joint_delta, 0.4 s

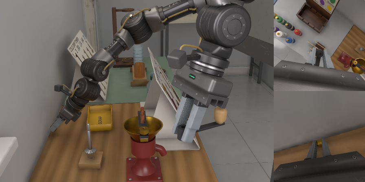R joints 68 26 -108 55 -24 -31 -52, 746 -344 35, 65 -19 -73, -28 -96 0, 17. L joints 124 40 -124 133 -68 -9 9, 478 296 316, 34 7 -94, 19 -98 0, 23. Torso joints 776. Base. Camera 683 793 618, -21 -90 -38, -97 24 -3

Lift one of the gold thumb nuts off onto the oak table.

R553551545702308449564483 L500501500499500501498477 B500500500
